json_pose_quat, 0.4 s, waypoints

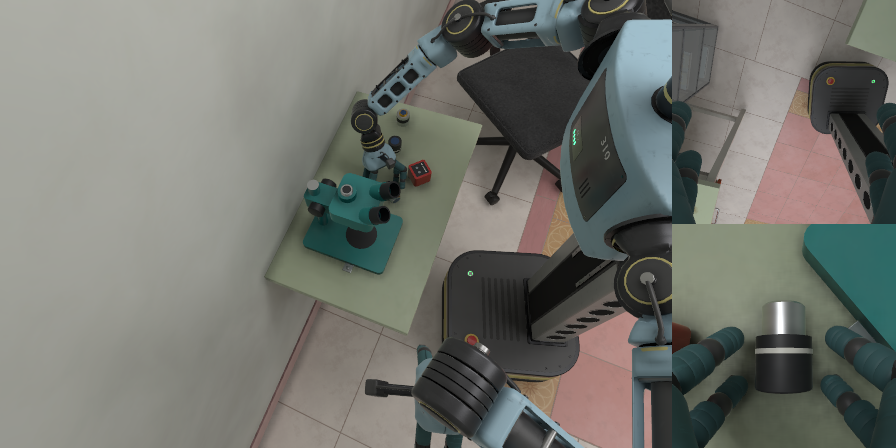R 444 -175 25, -30 43 -85, 82 57 0, 50, tips 19 -32 131, 19 34 131, -19 33 131, -19 -33 131. L 353 390 446, 0 0 -100, 0 -100 0, 112, tips 19 66 131, 19 -66 131, -19 -66 131, -19 66 131. Base. Camera 421 436 1124, 13 -41 -90, -99 -10 -10
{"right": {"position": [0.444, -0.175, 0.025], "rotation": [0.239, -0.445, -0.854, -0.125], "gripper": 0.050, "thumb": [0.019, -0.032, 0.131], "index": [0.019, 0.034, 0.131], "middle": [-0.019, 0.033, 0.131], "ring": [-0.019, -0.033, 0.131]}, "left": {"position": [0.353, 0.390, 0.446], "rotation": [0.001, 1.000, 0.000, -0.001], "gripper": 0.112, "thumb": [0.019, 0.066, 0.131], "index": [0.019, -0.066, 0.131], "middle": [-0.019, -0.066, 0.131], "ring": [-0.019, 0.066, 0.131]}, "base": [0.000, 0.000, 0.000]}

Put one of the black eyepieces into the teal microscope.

{"right": {"position": [0.444, -0.176, 0.024], "rotation": [0.241, -0.449, -0.852, -0.125], "gripper": 0.024, "thumb": [0.019, -0.019, 0.130], "index": [0.019, 0.015, 0.128], "middle": [-0.019, 0.016, 0.128], "ring": [-0.019, -0.015, 0.128]}}
